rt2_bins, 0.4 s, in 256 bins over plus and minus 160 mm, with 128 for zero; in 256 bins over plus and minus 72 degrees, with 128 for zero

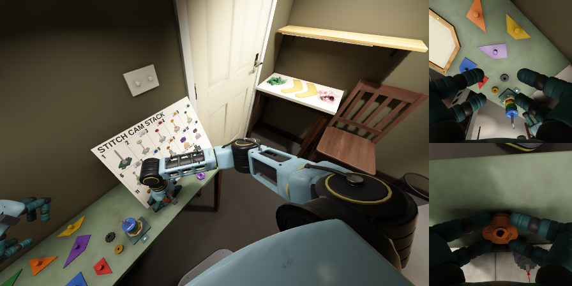R 429 5 -5, 0 0 -100, -31 95 0, 19, tips 19 -17 107, 19 17 107, -19 18 108, -19 -18 107. L 441 321 174, 0 0 -100, 85 -53 0, 36, tips 19 26 111, 19 -26 110, -19 -26 110, -19 26 111. Base. Camera 122 -40 611, 58 -35 -74, -52 -85 0

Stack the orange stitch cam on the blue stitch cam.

0 128 128 161 128 128 149 246 128 128 128 128 128 128 128 128 128 128 128 128 128 128 128 128 128 128 174 128 128 128 128 128 128 128 128 128 128 128 128 128 128 128
